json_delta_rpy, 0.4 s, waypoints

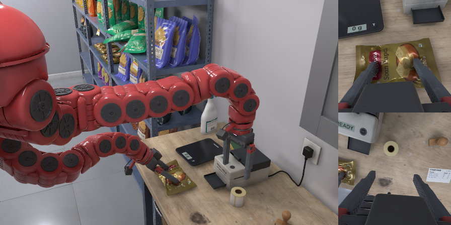R 677 -220 177, 0 0 -100, 0 -100 0, 80. L 603 34 27, 66 -13 -74, -19 -98 0, 79. Camera 57 -764 777, 50 74 -45, 82 -57 -1

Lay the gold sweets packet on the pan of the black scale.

{"right": {"position": {"x": 0.3, "y": 0.0, "z": -0.3}}, "left": {"position": {"x": 0.2, "y": -0.2, "z": -5.3}, "rotation": {"roll": 0.3, "pitch": 0.5, "yaw": -0.1}, "grip": 0.74}}
